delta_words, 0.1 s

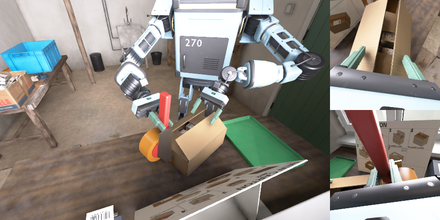R -4 338 375, 60 33 -73, -74 -12 -66, 22. L 157 432 536, -54 70 -47, -66 0 75, 93. Base. Camera 586, -1 59 81, 100 2 0

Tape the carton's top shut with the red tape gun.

R down 30 tipaway 1 tipright 1 close 21 L right 1 down 26 away 1 tipright 1 close 3 B500500500
